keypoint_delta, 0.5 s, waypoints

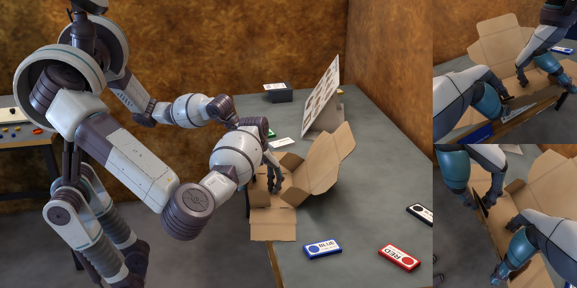R 85 897 1338, -33 92 -21, 80 39 47, 119, tips 21 -14 152, 30 129 153, 6 130 154. L 77 878 1470, -1 95 -31, -100 1 8, 13, tips 20 -39 153, 30 -72 154, 6 -73 154. Base. Camera 946, -3 47 88, 100 7 0

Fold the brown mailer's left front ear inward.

R505515502494488497488501496t500500501i500500500m500526494 L507454511494500500505500499t500503500i500497501m500496500 B501500500
